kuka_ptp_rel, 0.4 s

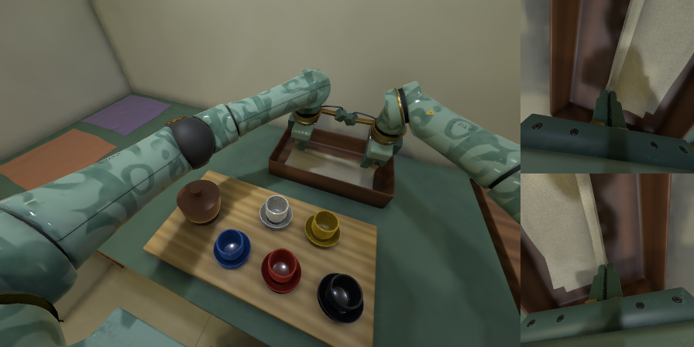R joints 94 10 -80 54 -141 97 103, 697 -97 45, 24 0 -97, 97 0 24, 2. L joints 88 7 -65 52 88 -105 -18, 700 91 50, 25 0 -97, -97 1 -25, 3. Torso joints 217. Base. Head 22 47. Camera 195 30 449, 63 25 -73, 37 -93 0

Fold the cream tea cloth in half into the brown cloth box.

R: PTP_REL {A1 -1.44, A2 -4.82, A3 1.28, A4 -11.04, A5 0.10, A6 -6.40, A7 -2.60}
R: GRIP(0.3)
L: PTP_REL {A1 0.71, A2 -4.92, A3 -0.11, A4 -12.34, A5 -5.44, A6 8.93, A7 -9.44}
L: GRIP(0.8)
